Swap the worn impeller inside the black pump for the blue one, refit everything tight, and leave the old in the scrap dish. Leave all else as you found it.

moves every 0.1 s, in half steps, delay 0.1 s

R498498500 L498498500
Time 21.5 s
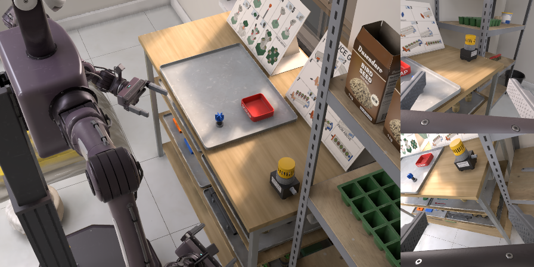C547 R503813443544550575567537436110e451710419 L453826591587507452452500413110e336771642

R498494500 L498496500
R496484501e500486500 L496486501e500486500
R496470501e500470500 L496470501e500470500
R498456500e500460500 L496458501e500460500
R498448500e498452502 L498450500e500454502
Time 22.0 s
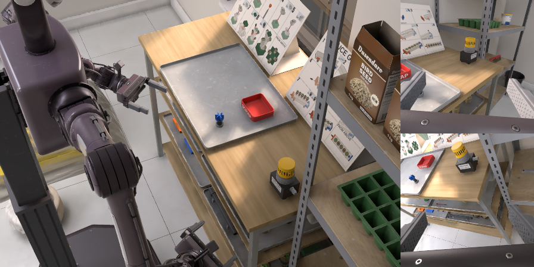C547 R503808443544550575567537436110e451707419 L453821590587507452452500413110e336767642

R496448503e498452502 L498450500e500454502
R496456503e500458500 L498456500e500460500
R498458500e500460500 L496458501e500460500
R498458500e500460500 L498458500e500460500
R498460500e500462500 L498460500e500462500
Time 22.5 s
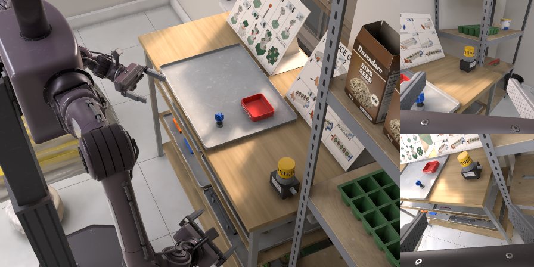C547 R503795443544550575567537436110e451694420 L453809590587507452452500413110e336755642

R496462501e502464500 L498462502e500464500
R496460501e500462500 L496462501e500462500
R498462500e500462498 L496464501e500464500
R498460500e500462500 L498462500e500464500
R496464501e502466500 L498464500e502466498
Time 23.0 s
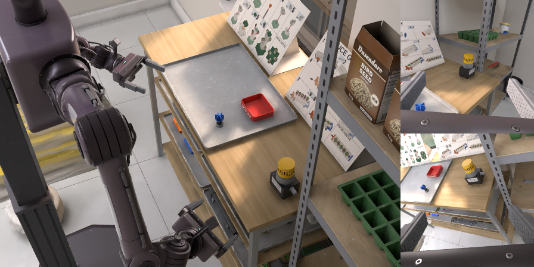C547 R503786443544550575567537436110e450684420 L453799590587507452452500413110e336744642

R496476501e503474495 L498476500e501474496
L496492501
L496498501
hold
hold
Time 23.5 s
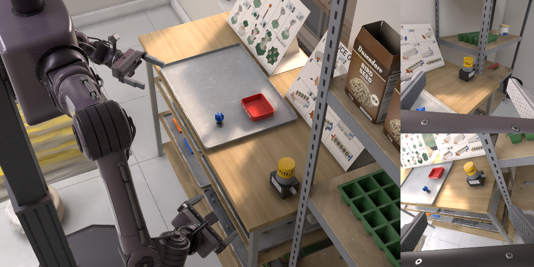C547 R503781443544550575567537436110e451679419 L453794590587507452452500413110e336739642

hold
B501500499
B507498495
B517496489
B529493481
B538490475
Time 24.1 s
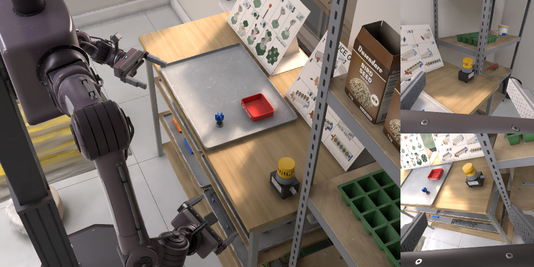C547 R503780442546549574566536435110e453678419 L456794590587507450450500413110e341738643

B545487470
B549487468
B550487467
B547487468
B542488470
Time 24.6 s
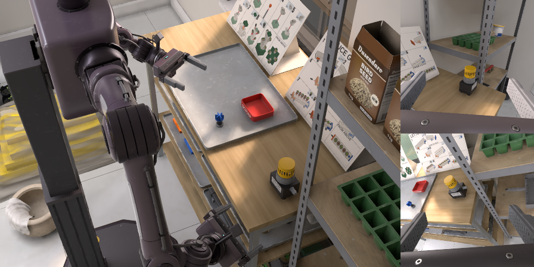C547 R520781434553550568558537427110e465678416 L491794586580507441441500419110e380738652

B535490475
B527493482
B516496490
hold
hold
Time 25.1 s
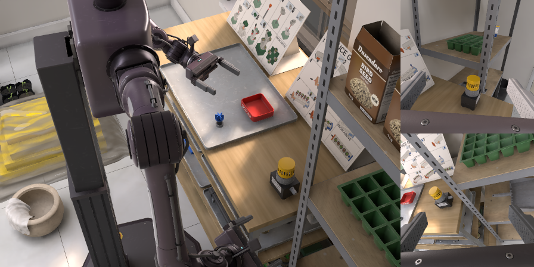C547 R530781425559550564552537423110e474678413 L512794580575507434434500425110e409738655

hold
hold
R506500501
hold
hold
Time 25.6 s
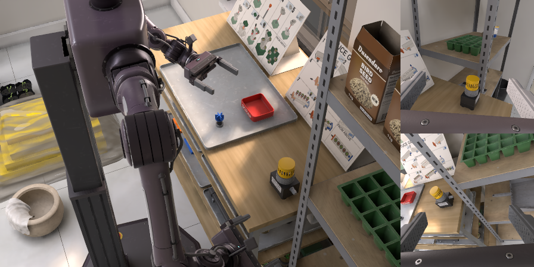C547 R528780426559550564552537423110e474678413 L511794580575507434434500425110e408738655

hold
hold
hold
R500508522501496496500 L507508493501500504500
R507522546500494492500 L519520480502502510493
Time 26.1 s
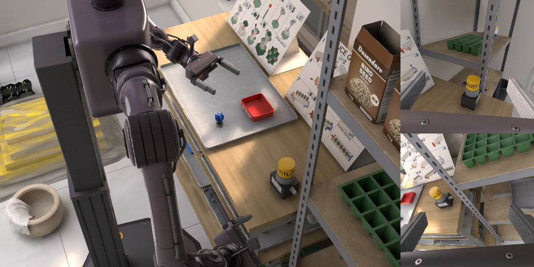C547 R529781426559550564552537423110e474678413 L512794580575507434434500425110e408738655

R510536571502492487500 L530532468505504515500
R512544591503490485500 L537540458508506519487
R512550602503490483500 L540544452510508522500
R510550604502492481500 L537546450513512524493
R508552602501496482500 L535548450519516525500
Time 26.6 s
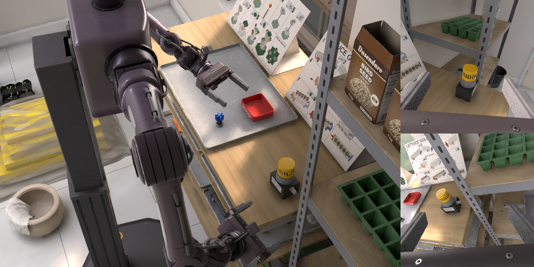C547 R533791446559541569562531428110e477689410 L521803570570522432431494428097e415749650

R508552602501500482500 L536548452523518526492
R508554602501504482500 L534548457531522525500
R509554600499506484500 L530548464537526521493
R509556600495508485500 L524542477542526518500
R509558598493510487500 L518534490545526514500
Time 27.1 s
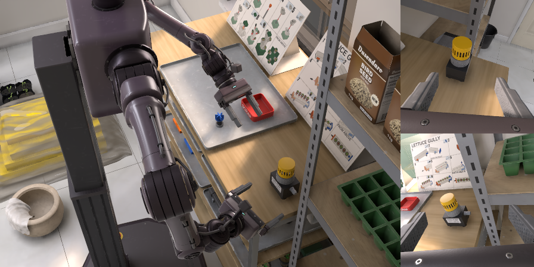C547 R536805471565530570566522428110e479714408 L531816558551550430422493438076e436759644

R508562596492512489500 L513526504549526509500
R508564592490516492500 L511522514550524505500
R509568590489518496500 L511516524549522501500
R509574588488518500500 L510510531550520496500
R508578582484518503500 L509502535550518494500
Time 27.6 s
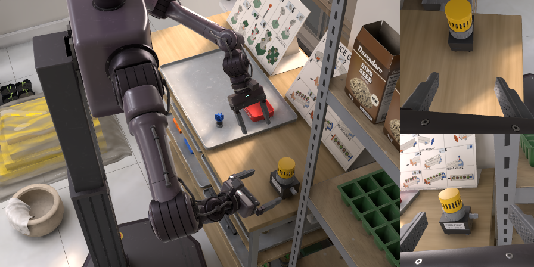C547 R540825500577528557557508419110e478745418 L536825559530583454408511461075e458756639

R506578572483518507500e500586575 L510500539548516493500
R503564556487514509500 L506496533538512495500
R501544538491508506500 L503496524526508495500
R497524517495504505500 L500496512514504497500
R497506505 L498498502
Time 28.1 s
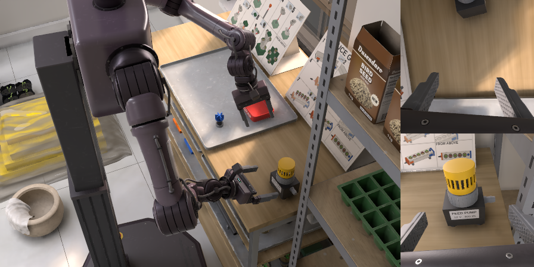C547 R542843518582538542546500411110e477765435 L539825568531594484406528481075e469752635

R496498501500500500500
hold
hold
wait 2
L496498501
R498498498 L494498501
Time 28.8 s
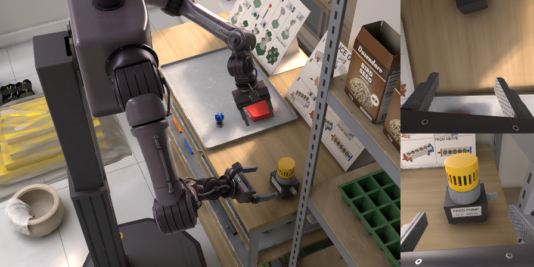C547 R542844518582539541545500411110e477766436 L539825568531594486406528482075e469751635

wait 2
L498498500
R498498500
R503504504
R510514508
R521528516
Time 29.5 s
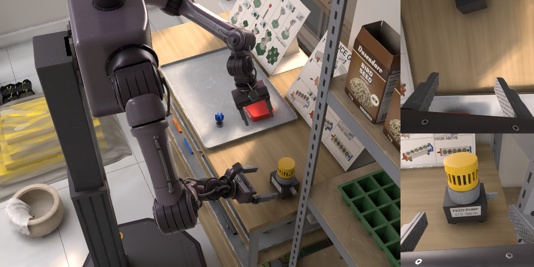C547 R542845518582539541545500411110e477766436 L539825568531594486406528482075e469751635

R533542522
R538546525500502500500
R535538524
R533528522
R534522518
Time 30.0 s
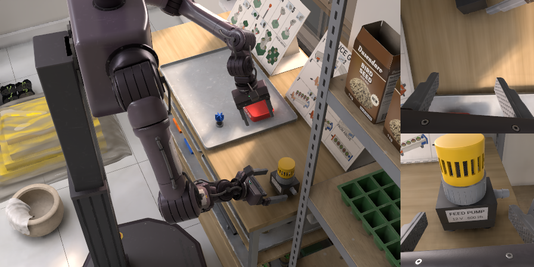C547 R552856525583539541544500410110e479773447 L539825568531594486406528482075e469751635

R532516516
R527512515
R518508509
R507502505
hold
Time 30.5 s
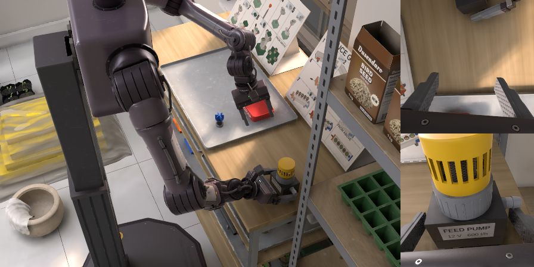C547 R559860528583539541544500410110e482776456 L539825568531594486406528482075e469751635

hold
R498498498500500500460
R498498498500500500460
R498498500500500500460
R498500500500500500461
hold
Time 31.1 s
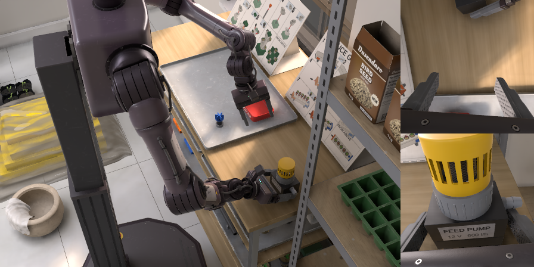C547 R559860528583539541544500410099e482776456 L539825568531594486406528482075e469751635

R498498500
hold
hold
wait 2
R496478501
R491460504
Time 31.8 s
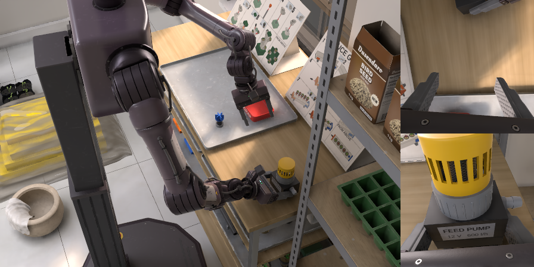C547 R559860528582540541544500410080e482776456 L539825568531594486406528482075e469751635

R463456517500496498500
R425466535500492498500 L497498496
R405478545502492498500 L494498479
R410492542502494498500 L492498459
R433512531502494500500 L492500436
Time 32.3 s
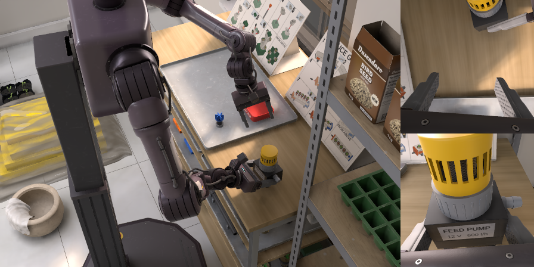C547 R543852536580540545549500413080e479774450 L539825565531594486406528482075e470752634

R461526520 L492500416
R485534507 L492498408
R494530501 L493498412e528520435
R498516498500500498500 L493498430
L492498451
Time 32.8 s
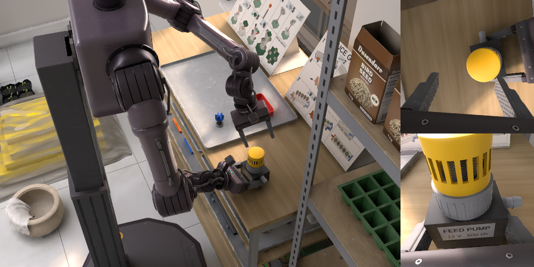C547 R536859539579539546550500414080e474778456 L537825544530594486406528482075e478756620

L495498476
hold
hold
hold
hold
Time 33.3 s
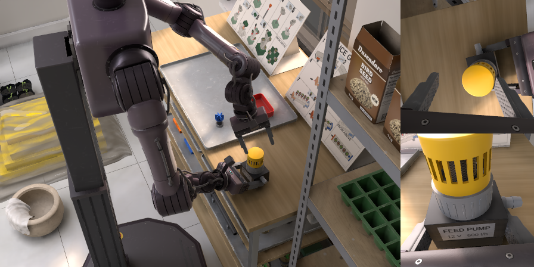C547 R536860540580539546550500414080e474778457 L537825538530594486406528482075e480757615

L494514501504500511500
L491532504510500522500
L489548504516500531500
L487560505517500537500
L486566503514500530500
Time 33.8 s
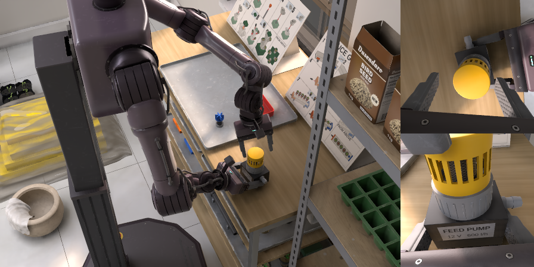C547 R536860540580539546550500414080e474778457 L536832538516598493402515484075e484757606

L491566504509500517500
L494556503503500507500
L496538503500500502470
L496520503
hold
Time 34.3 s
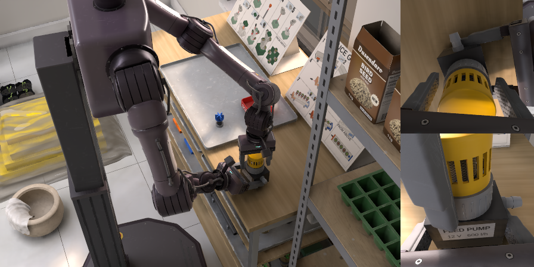C547 R536860539580539546550500414080e474778457 L534848539500600500401500485075e487756592

hold
hold
hold
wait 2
L496498503
hold
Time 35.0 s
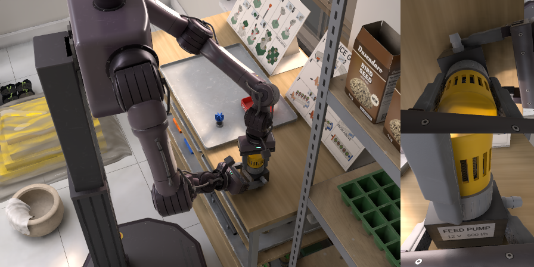C547 R536860539580539546550500414080e474778457 L534849539500600500401500484058e487756592

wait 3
L496496503
hold
hold
L496498503500470500500
L496498503500438500500
L496498503500414500500e480522494
L496496503500400500500
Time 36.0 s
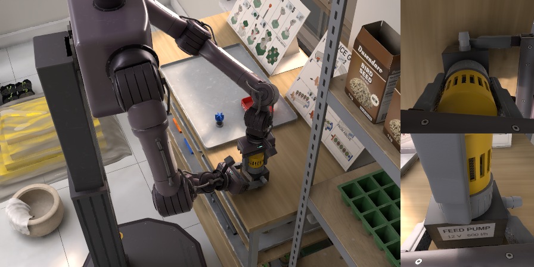C547 R536860540579539547551500414080e474778457 L534849539500600500407500463058e485758592

L494498503500394500500
L494498503500392500500
L496498501500392500500
L496498501500394500500e471526485
L496496501500394500500
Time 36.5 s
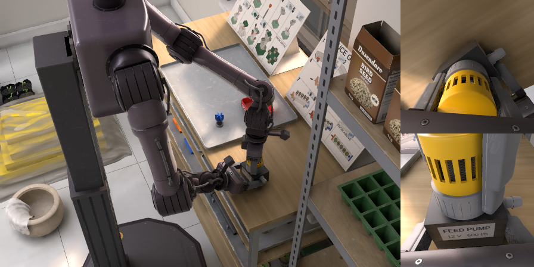C547 R536860540580539547551500414080e474778457 L534849539500600500490500401058e479765590

L494498501500392500500
L496498501500392500500
L496498501500394500500
L496496503500394500500
L496496503500392500500
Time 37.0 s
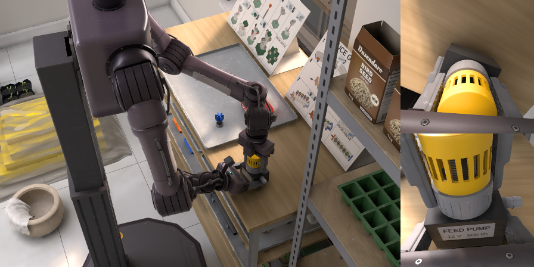C547 R536860539580539547551500414080e474778457 L534849539501600500579499439058e469772587

L496498501500392500500e488506490
L496498501500392500500e506496499
L496498503500394502500e510494500
L496496503500396500500e504498497
L498496500500408500500e501498496
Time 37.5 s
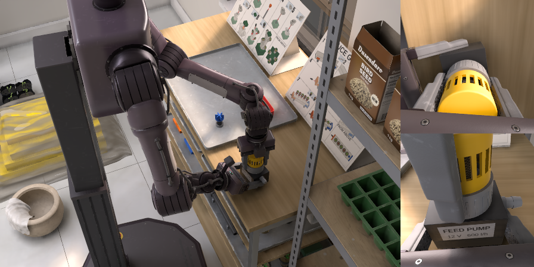C547 R536860540579539547551500414080e474778457 L534849539500600500594500535058e465774585

L496498501500428500512e504498497
L496498501500458500500
hold
hold
hold
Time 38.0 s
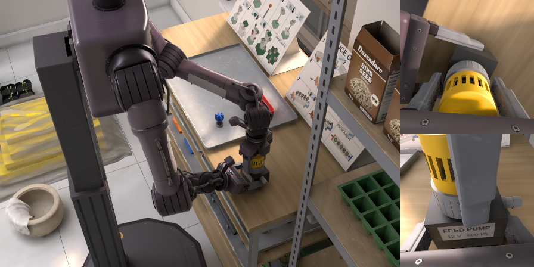C547 R536860539580539546550500414080e474778457 L534848539501600500569500572070e465774585

hold
L496496501500506500500
L496496501500530500500
L498498502500558500500
L498500502500582500500
L498498500500598500500
